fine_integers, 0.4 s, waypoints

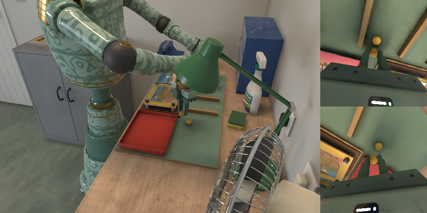R 454 -143 956, -1 1 -100, 73 -69 -2, 23. L 453 155 927, 0 -1 -100, 10 -100 1, 24. Base. Camera 584 -968 1534, -22 80 -56, 97 26 -1
45368,-14302,95574,-28725,-12375,130,2329,45303,15504,92724,31305,1535,71,2359,0,0,0

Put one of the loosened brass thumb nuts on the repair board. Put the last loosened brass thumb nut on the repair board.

45268,-14310,91117,-31299,-501,139,1323,45313,15491,91004,31344,112,23,1340,29,-8,-3
